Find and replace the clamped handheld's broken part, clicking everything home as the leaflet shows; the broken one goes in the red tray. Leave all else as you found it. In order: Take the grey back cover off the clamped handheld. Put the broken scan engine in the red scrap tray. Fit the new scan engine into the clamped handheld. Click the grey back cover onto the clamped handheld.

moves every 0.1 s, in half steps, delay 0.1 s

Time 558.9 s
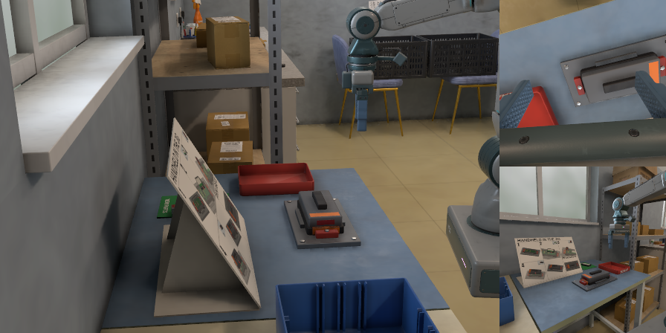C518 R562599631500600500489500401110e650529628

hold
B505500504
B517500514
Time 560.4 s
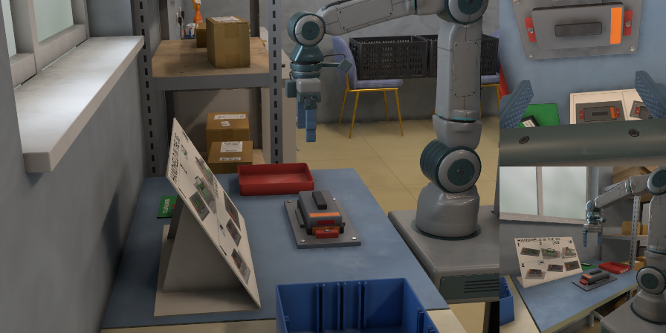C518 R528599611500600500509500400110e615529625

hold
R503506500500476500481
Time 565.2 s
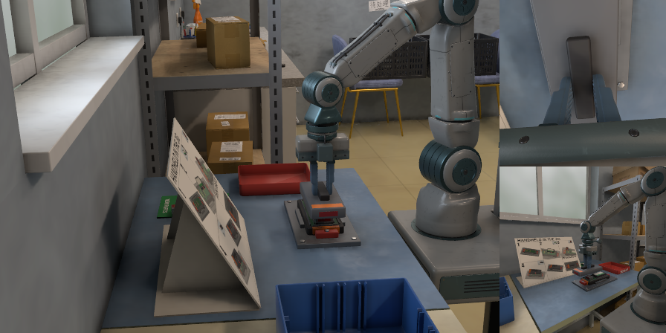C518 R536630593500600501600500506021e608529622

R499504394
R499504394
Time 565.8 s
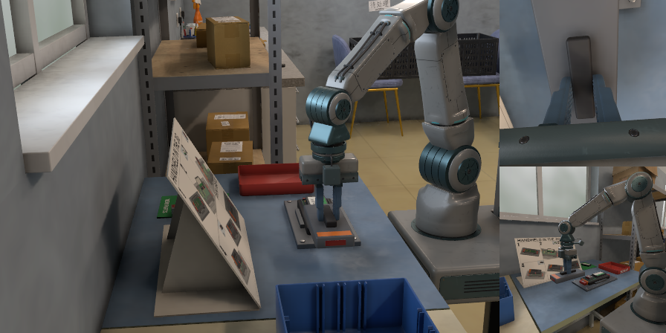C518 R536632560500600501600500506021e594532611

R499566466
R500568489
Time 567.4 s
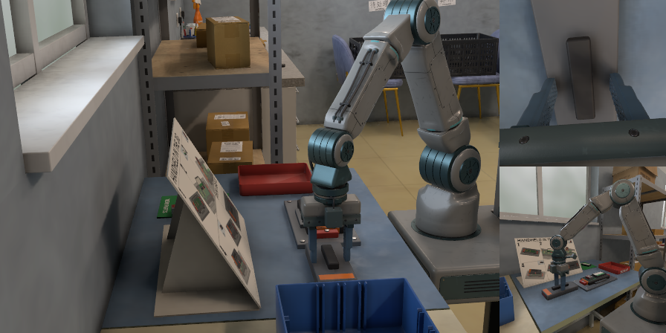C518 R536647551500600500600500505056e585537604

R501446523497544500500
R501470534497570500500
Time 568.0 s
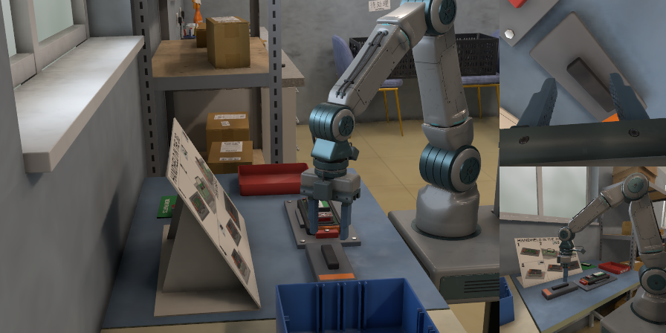C518 R536639561498600497582500442056e594533610

R501498542497586503500
R501498542499586504500
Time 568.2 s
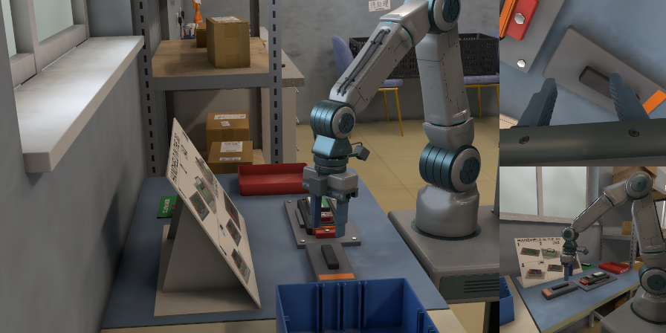C518 R536639565495600497560500420056e596532612

R500498544499586504500
R501498545499586504500
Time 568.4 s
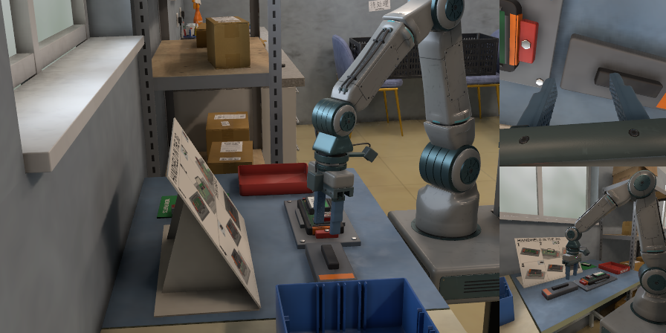C518 R536639570493600498533500406056e599531614

R500498544500586506500
R500496544500586506500
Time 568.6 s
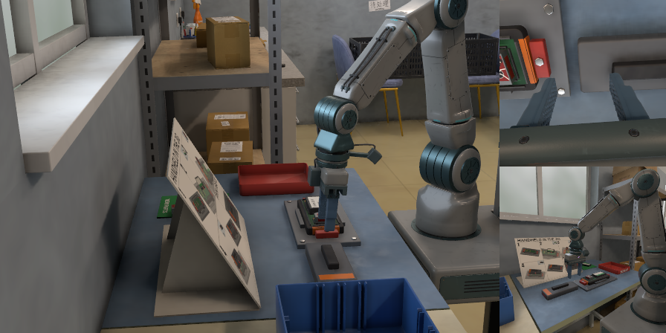C518 R536638575491600500502500400056e601531615

R501498545502586504500
R503498547502588504500
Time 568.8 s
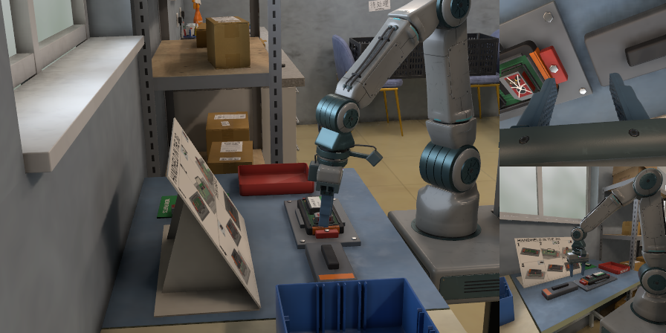C518 R536638579489599503472500404056e603530617

R501498545503588503500
R504496545504586504500
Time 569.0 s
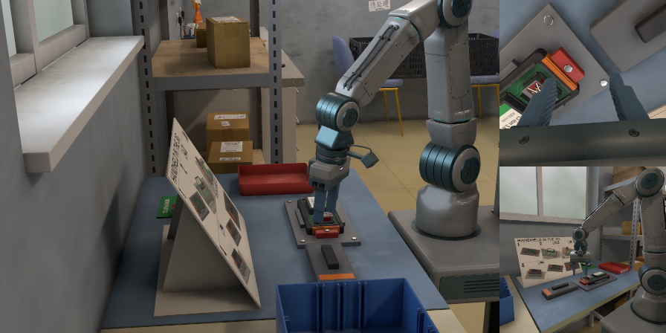C518 R536638584490599507443500418056e604530618

R503498547504586504500
R504498545504584501500
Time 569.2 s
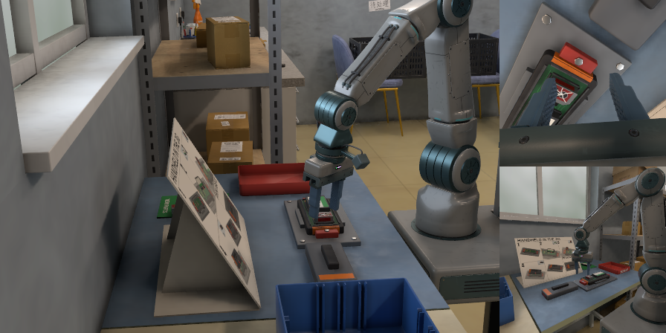C518 R536638588491599511421500439056e605530619

R504498540504576501500
R504498534504566501500
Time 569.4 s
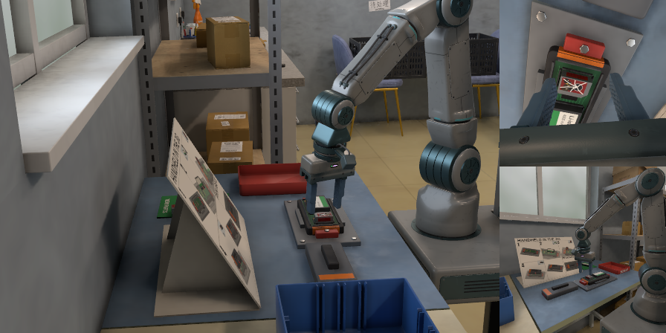C518 R537637594495599515404500470056e604530619

R503498523503546500500
R502498513501526501500
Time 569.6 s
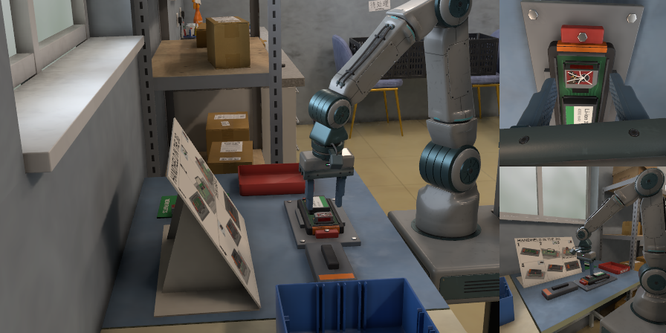C518 R537637597498599517401500489056e604530619

R500500506500512500500
R501500501500504500500
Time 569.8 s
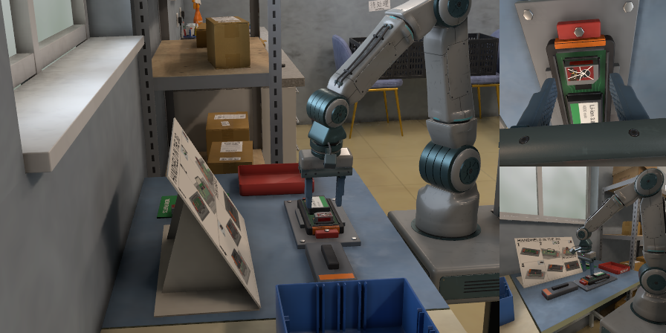C518 R537637597498599517400499493056e604530619

R500500500
hold
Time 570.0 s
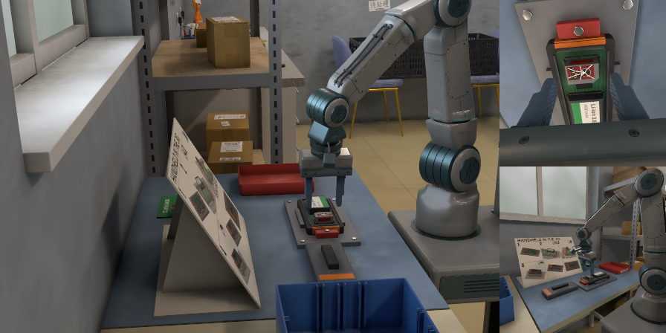C518 R537637597499599517400500494056e604530619

R500504500500498500494
R500518503
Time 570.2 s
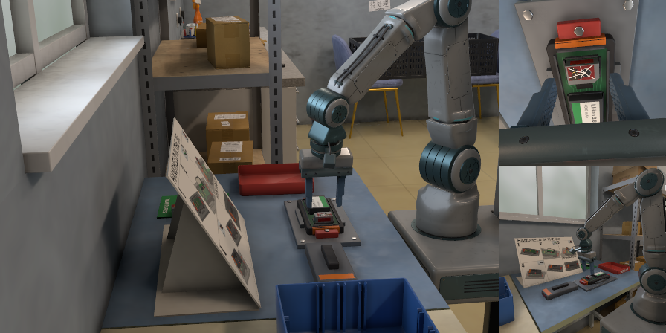C518 R537637597498599517400500494054e604530619

R499534504501500499500
R497540506
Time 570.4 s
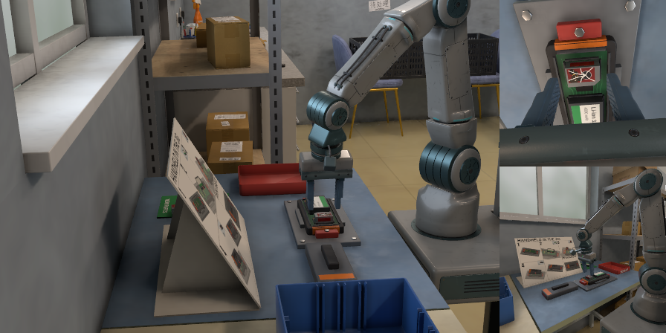C518 R537640598499599517400500493050e603530619

R497534506
R500518506
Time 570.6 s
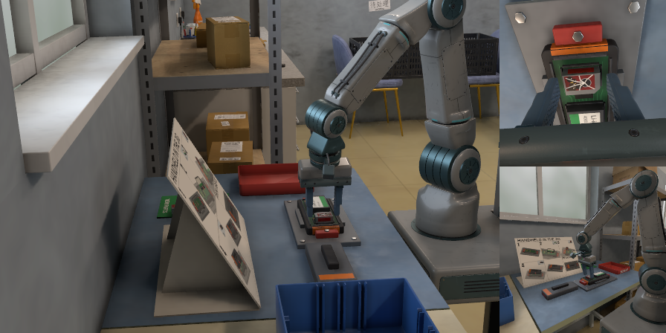C518 R537644598499598518400500494050e600530617

R500506503
R500500500
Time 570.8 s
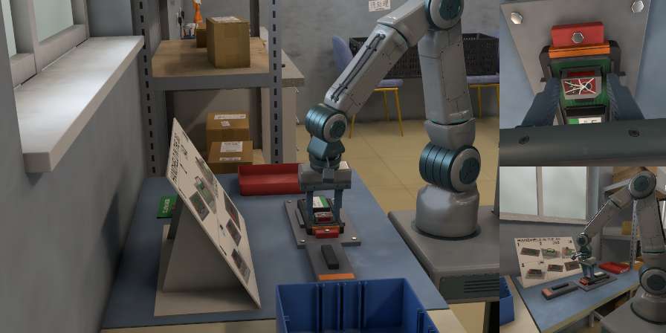C518 R537645599499598518400500494050e599531616

hold
R500500500500500500460
R500500500500500500460
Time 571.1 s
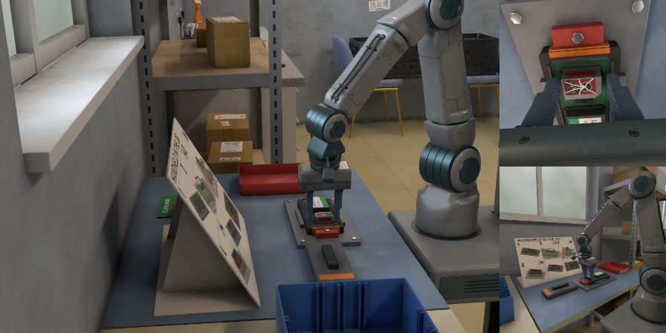C518 R537645599499598518400500494050e599531616

R500500500500500500460
R500500500500500500490
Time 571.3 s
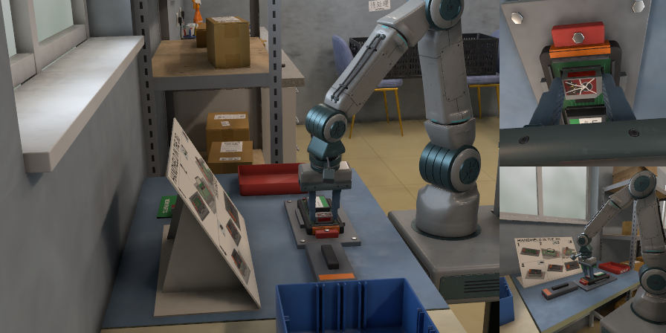C518 R537645599499598518400500494039e599531616

R500500500499500501490
R500500500499500501490
R500500500500500500500
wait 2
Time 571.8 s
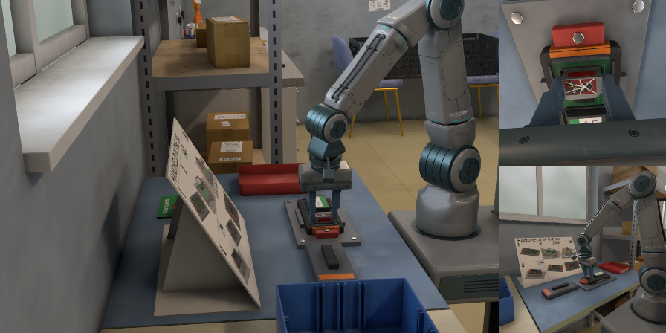C518 R537645599499598518400500494039e599531616

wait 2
R500484500
R499468504
R496452521
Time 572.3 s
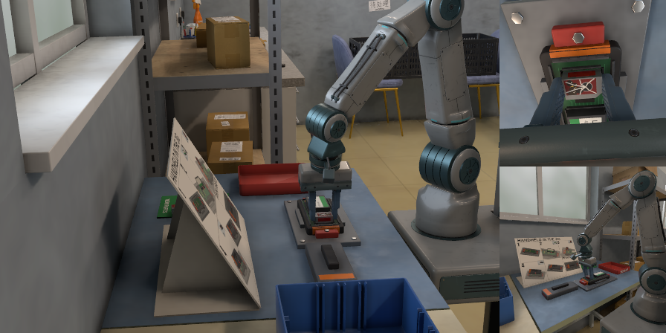C518 R537643599499598518400500494039e601530618

R490452546
R481468575
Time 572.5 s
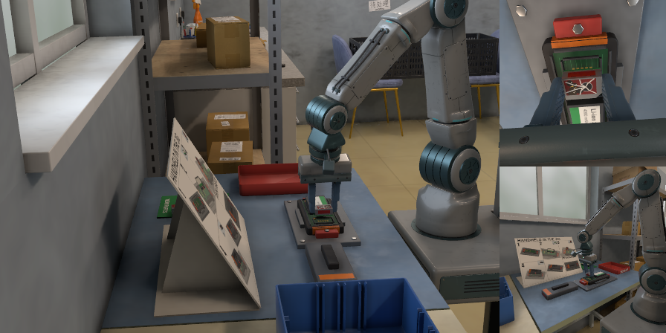C518 R537640600499598517400500493039e603530619

R473490598
R470502610
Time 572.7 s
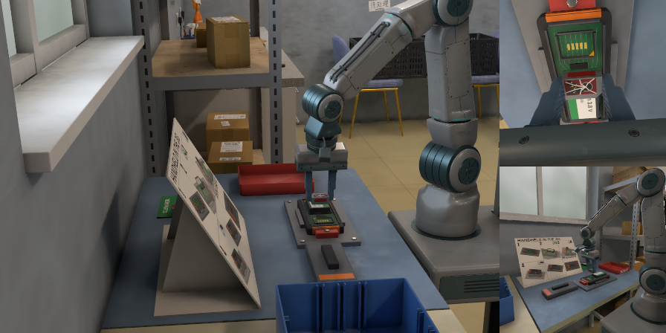C518 R535636607499599517400500494039e605529622

R470502610
R472500611
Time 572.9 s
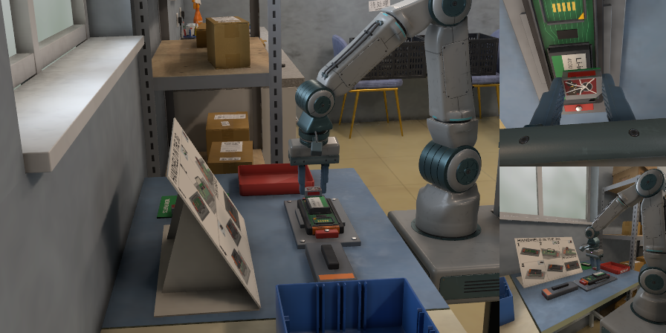C518 R531636622499599517400500494039e604530623

R470502613
R469502611
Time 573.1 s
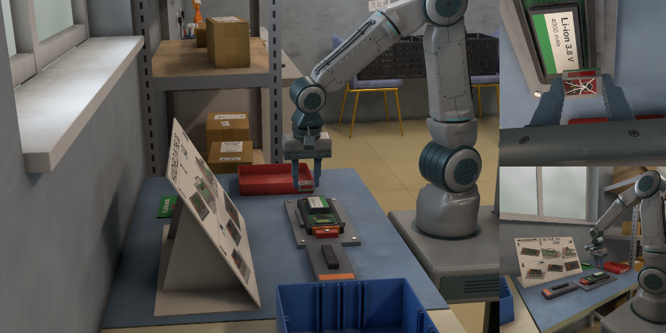C518 R528636633499599517400500494039e602530624

R470502610
R470500610
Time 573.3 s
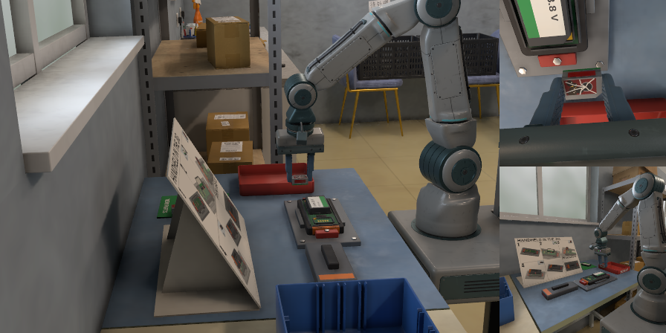C518 R525636645499598517400500494039e598531625

R472502611
R470506607e444514507
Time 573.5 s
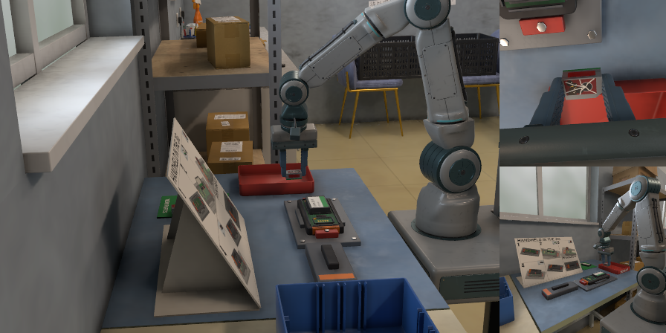C518 R523636653499598517400501494039e595531625

R471512603
R478518584
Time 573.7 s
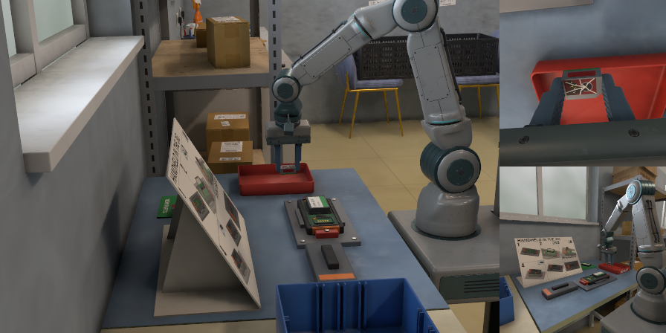C518 R520637665499598517400500494039e589532626

R485520563
R491514533
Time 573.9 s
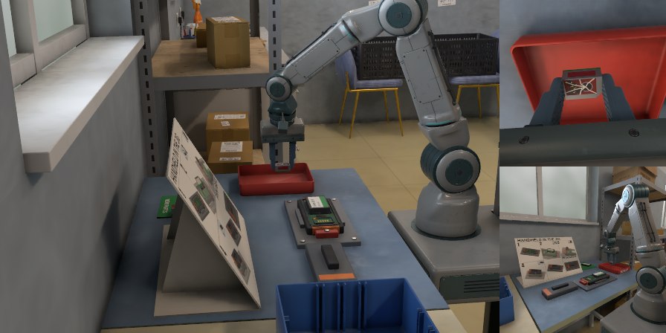C518 R517639674500598517400501494039e583534628

hold
R501500501
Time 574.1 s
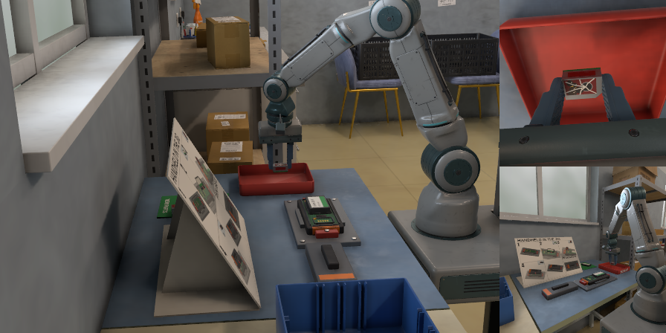C518 R516641678499598518400500494039e580536629

hold
hold
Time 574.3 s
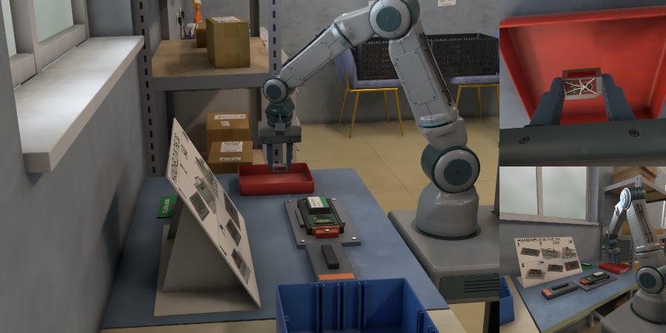C518 R516640678499598518400500493039e580536629

hold
R493516499499500501500
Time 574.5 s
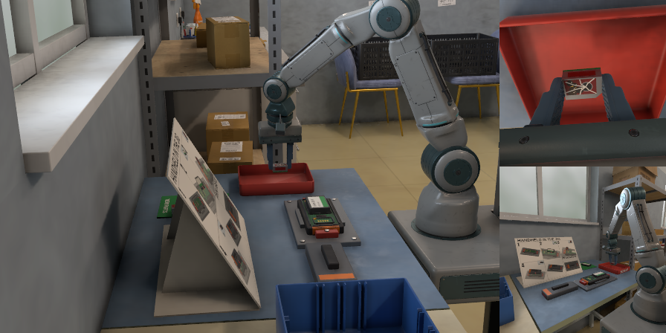C518 R516640678499598518400500494039e580536629

R487534499
R490546499
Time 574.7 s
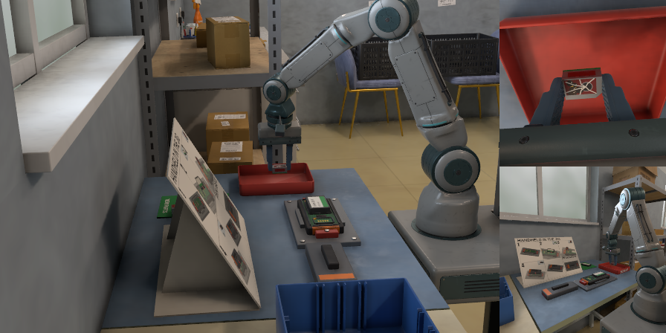C518 R515643678499598517400500494039e579536629

R497544500
R500534500
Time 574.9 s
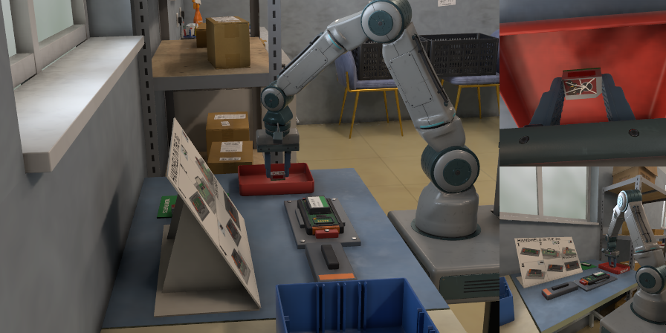C518 R514647678499599517400500494039e576538629

R500524500
R501514499
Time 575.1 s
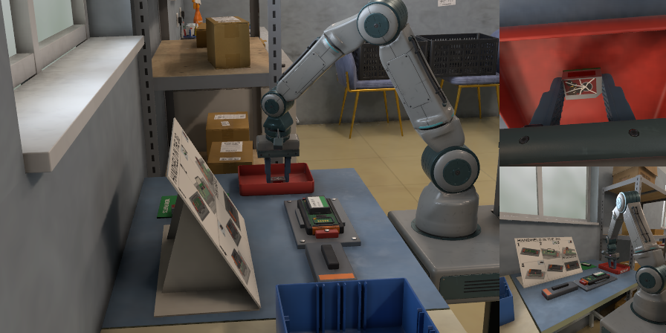C518 R514651678499599517400500493039e573539630

R500504500500500500515
R500500500
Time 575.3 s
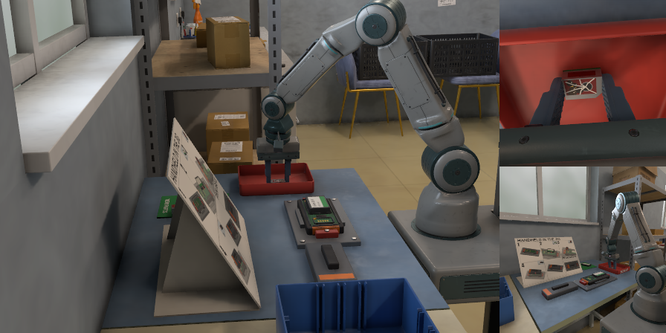C518 R514652678499598517400500493039e573539630

hold
hold
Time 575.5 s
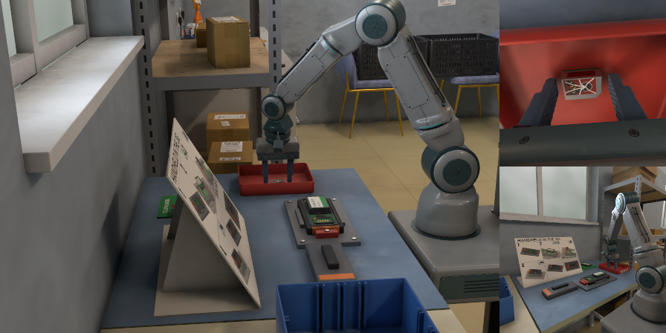C518 R514652678499598517400500493054e572539630

hold
hold
R500470500
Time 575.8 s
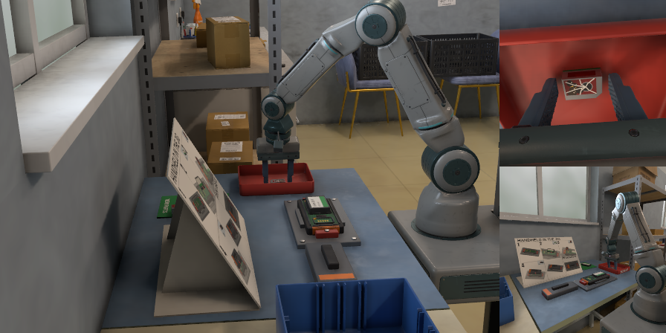C518 R514652678499599517400500493054e573539630

R497440497500496500500
R481432488501472501500
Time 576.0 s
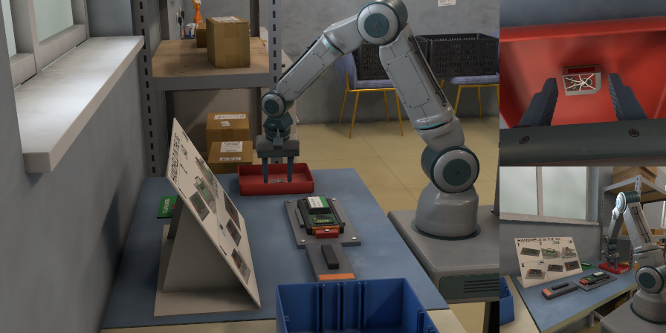C518 R514646678498598517400500493054e576537629

R461448477500444500500
R445474467500422500500
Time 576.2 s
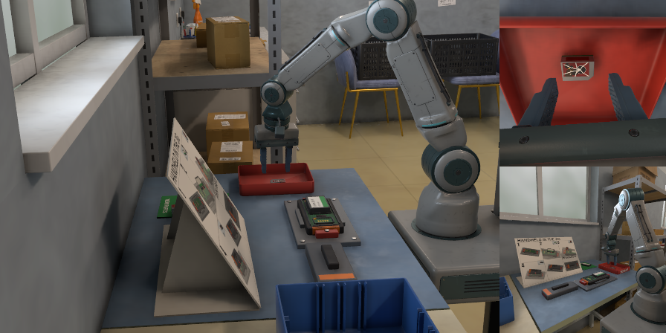C518 R510640676495598517403500474054e579536629

R440490465500414500500
R440500462500412500500
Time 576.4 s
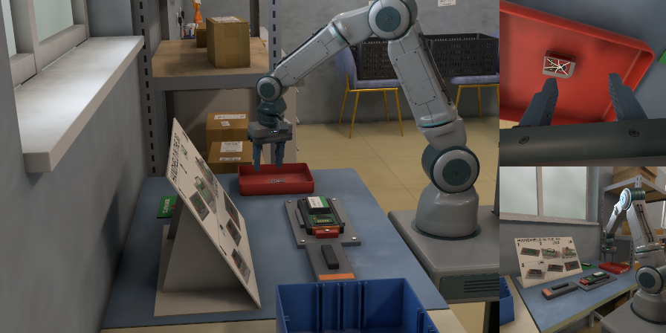C518 R504639672490598515416500446054e578536630

R440500462500412500500
R441500460499410501500
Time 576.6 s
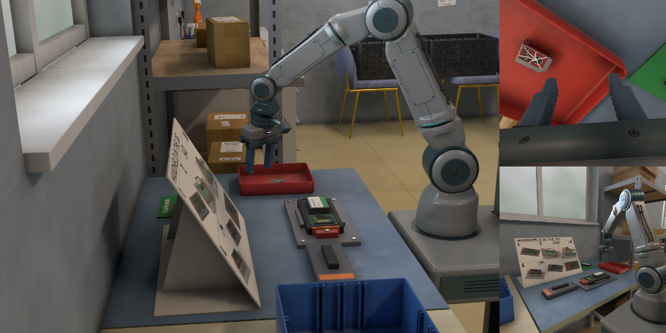C518 R498639668487598511437500423054e577537632

R441502460499410501500
R441502460500410500500
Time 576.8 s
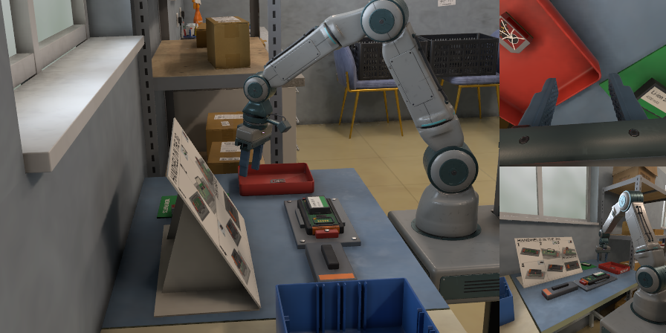C518 R493639665484598507457500410054e575538633

R441500460501410501500
R441500460500410503500
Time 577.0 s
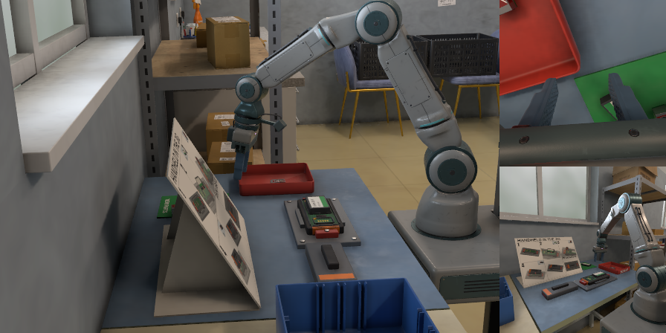C518 R487639661483599502488500401054e572540635

R444500460499412501500
R444500460500412500500
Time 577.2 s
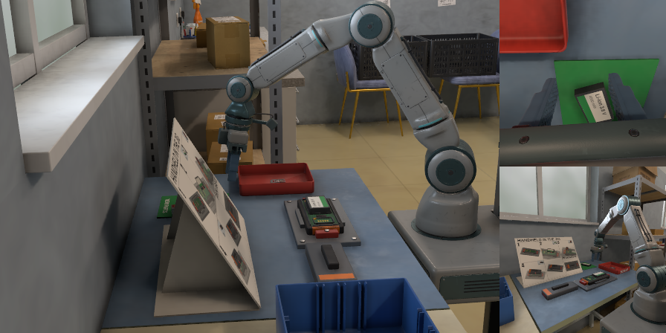C518 R480639656483598495528500404054e567543639

R444500460500410500500
R447502460499410501500
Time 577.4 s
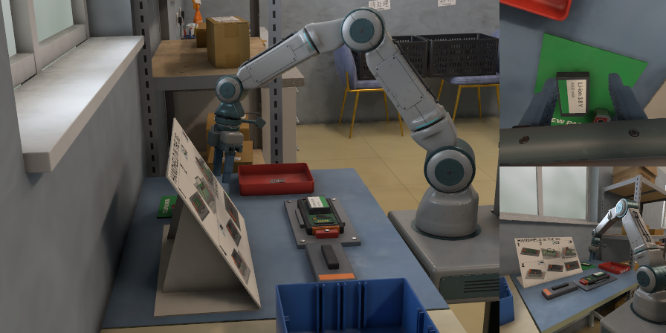C518 R474639651486599490557500418054e562547642

R445502462499410501500
R445500462500410503500
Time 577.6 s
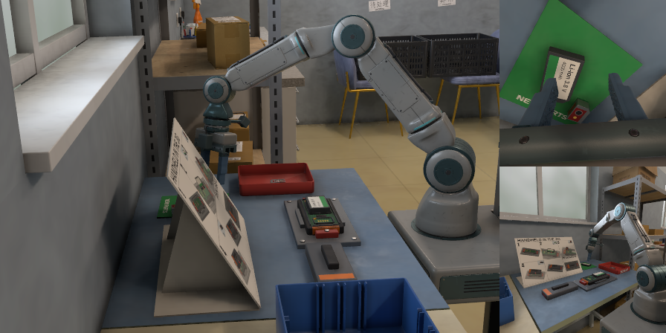C518 R470640648489598486575499434054e560549643

R445500462501412501500
R444504460500412500500
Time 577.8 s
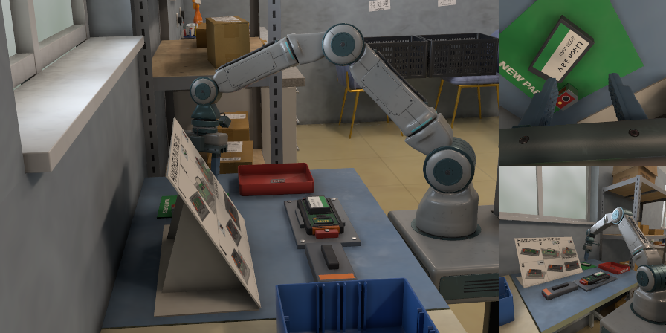C518 R464639644493598484592500461054e554554645

R440510459500416500500
R444520463499436501500
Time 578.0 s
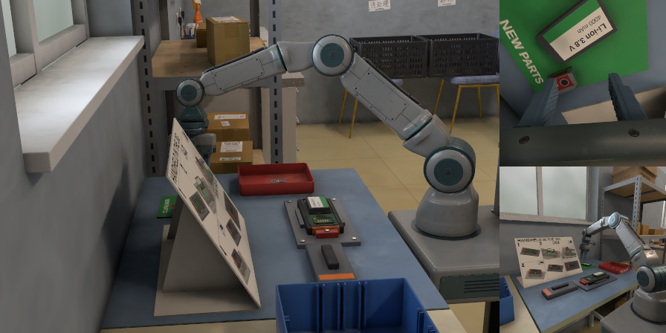C518 R458640640499598482600499492054e547561646

R455524469499462501500
R476516482501482501500
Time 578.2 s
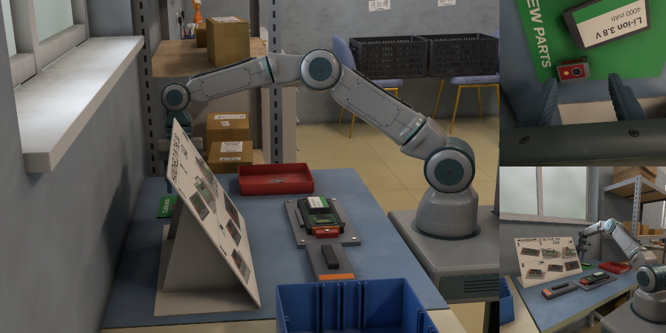C518 R452643636503598482599500514054e538573645

hold
hold
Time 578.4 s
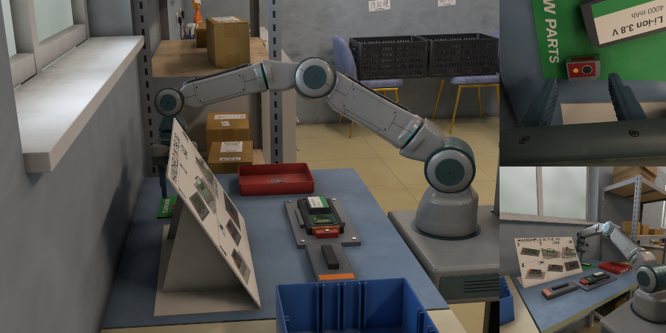C518 R451644635503599483598500517054e536574644

R501500501499502501500
hold
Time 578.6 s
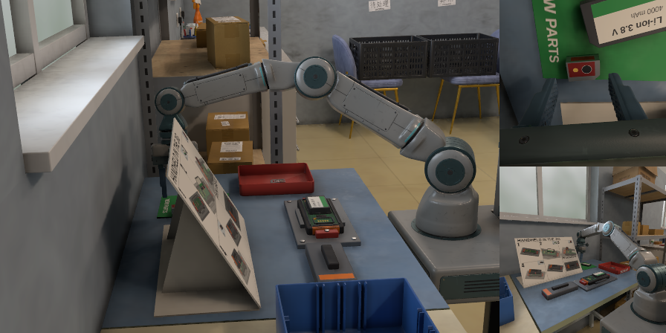C518 R451644635503599483599500517054e537574644

hold
hold
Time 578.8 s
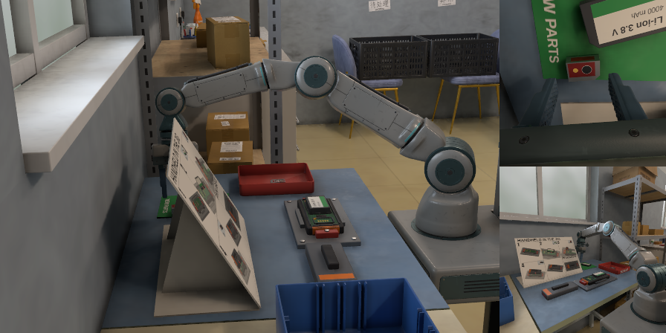C518 R451644635502598483599501517054e537574644

hold
R500518500500500500496
R501536501501502499500
